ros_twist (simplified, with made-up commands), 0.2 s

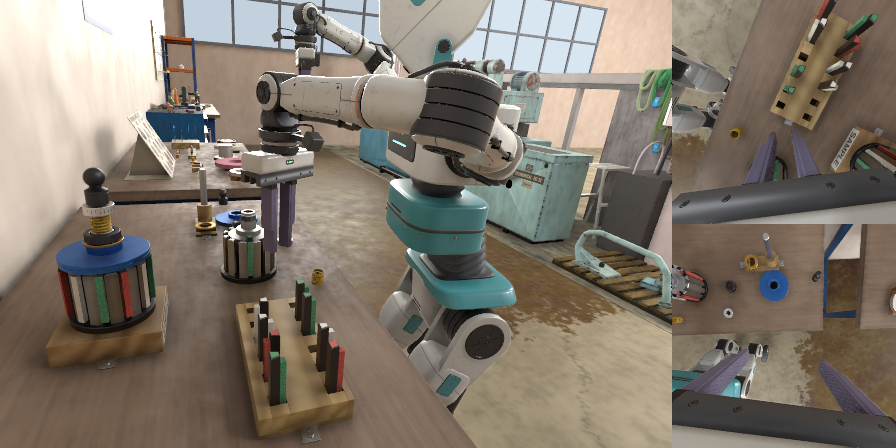R 350 -368 350, 0 0 -100, 0 -100 0, 128. L 435 235 145, 1 -1 -100, 72 70 0, 27. Base. Camera 446 897 419, -16 -93 -33, -99 15 6

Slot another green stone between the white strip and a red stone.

right_twist: {linear: {x: 0.000, y: 0.000, z: 0.000}, angular: {x: 0.00, y: 0.00, z: 0.00}}
right_gripper: {position: 0.128}
left_twist: {linear: {x: -0.093, y: 0.195, z: -0.026}, angular: {x: -0.02, y: 0.01, z: -1.47}}
left_gripper: {position: 0.027}
cmd_vel: {linear: {x: 0.000, y: 0.000}, angular: {z: 0.00}}
